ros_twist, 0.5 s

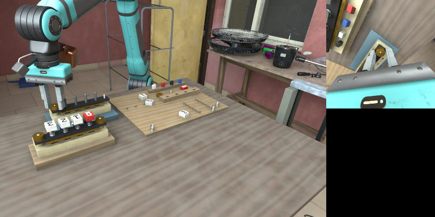R 394 -694 77, 0 0 -100, -83 -56 0, 30. Camera 1017 -971 402, -55 69 -47, 77 64 5

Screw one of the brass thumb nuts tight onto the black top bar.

twist: {linear: {x: -0.001, y: 0.001, z: 0.025}, angular: {x: 0.00, y: 0.00, z: 0.00}}
gripper: {position: 0.029}
